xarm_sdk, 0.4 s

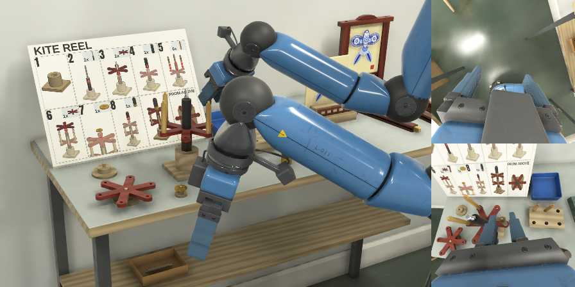R 574 -388 179, 45 -50 -74, -74 -67 0, 28. L 561 171 154, 26 -4 -97, -14 -99 0, 94. Base. Camera 525 1033 675, 2 -92 -40, -100 -3 1
right.set_servo_cartesian([573.5, -388.5, 178.9, -179.9, -42.4, -48.2])
right.set_gripper_position(253)
left.set_servo_cartesian([561.4, 170.9, 154.4, 179.8, -15.1, -8.1])
left.set_gripper_position(850)
base.move(0.0, 0.0, 0.0)

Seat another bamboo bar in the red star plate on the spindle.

right.set_servo_cartesian([543.6, -394.5, 206.2, -179.8, -42.5, -50.2])
left.set_servo_cartesian([561.2, 170.9, 154.5, 179.8, -15.1, -8.1])
base.move(-0.1, 0.1, 0.0)
